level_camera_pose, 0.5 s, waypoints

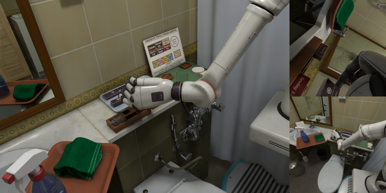R -112 451 739, -58 13 81, -82 -8 -57, 27, tips 22 33 176, 22 99 178, 9 64 89, -15 61 79, -31 60 72. Base. Camera 577, -6 55 83, 99 12 0
R472613435442513581418492443027t500500500i500500500m500500500r500500500l500500500 B500500500

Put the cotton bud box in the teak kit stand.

R473621424440482578421499439011t500511498i501489498r500501500l501499501
